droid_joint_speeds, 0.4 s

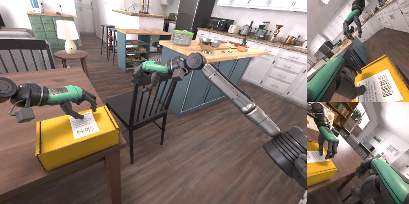R joints 67 56 -34 97 88 -54 -19, 647 -215 941, 32 28 -91, 67 61 42, 30, tips 15 24 124, 24 70 126, 7 69 125, -10 40 66, -22 39 59. L joints 70 21 -41 78 84 -61 -42, 646 -16 859, 16 -38 -91, -28 87 -41, 32, tips 15 -22 125, 24 -69 126, 6 -70 125, -9 -40 66, -21 -39 60. Torso joints 139. Base. Head -25 20. Camera 205 -39 1192, 73 -40 -56, -41 -91 11

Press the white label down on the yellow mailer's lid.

[0.00, -0.01, 0.00, -0.01, 0.00, 0.00, -0.01, 0.69, 0.000, 0.000, 0.000, 0.000, 0.000, 0.000, 0.000, 0.000, 0.000, 0.000, 0.000, 0.000, 0.000, 0.000, 0.000, 0.05, -0.10, 0.01, -0.27, 0.05, 0.00, -0.19, 0.69, 0.001, -0.003, -0.001, 0.000, 0.000, 0.000, 0.000, 0.000, 0.000, 0.000, 0.000, 0.000, 0.000, 0.000, 0.000, 0.000, 0.000, 0.000, 0.000, 0.00, 0.00]
